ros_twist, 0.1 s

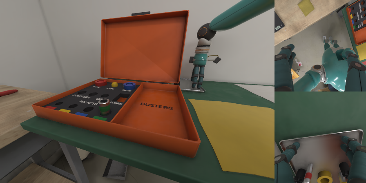R 318 -630 920, 0 -1 -100, -43 90 -1, 108, tips 0 -63 145, 12 62 146, -12 62 146. L 290 234 1352, 0 0 -100, 0 -100 0, 126, tips 0 75 145, 12 -74 147, -12 -74 147. Base. Head -43 23. Camera 176 -63 1071, 67 -63 -39, -68 -73 0

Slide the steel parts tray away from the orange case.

right_twist: {linear: {x: -0.017, y: -0.012, z: -0.004}, angular: {x: 0.00, y: 0.00, z: 0.00}}
right_gripper: {position: 0.108}
right_thumb: {thumb_x: 0.000, thumb_y: 0.000, thumb_z: 0.000}
right_index: {index_x: 0.000, index_y: 0.000, index_z: 0.000}
right_middle: {middle_x: 0.000, middle_y: 0.000, middle_z: 0.000}
left_twist: {linear: {x: 0.000, y: 0.000, z: 0.000}, angular: {x: 0.00, y: 0.00, z: 0.00}}
left_gripper: {position: 0.126}
left_thumb: {thumb_x: 0.000, thumb_y: 0.000, thumb_z: 0.000}
left_index: {index_x: 0.000, index_y: 0.000, index_z: 0.000}
left_middle: {middle_x: 0.000, middle_y: 0.000, middle_z: 0.000}
cmd_vel: {linear: {x: 0.000, y: 0.000}, angular: {z: 0.00}}
head: {pan: 0.00, tilt: 0.00}
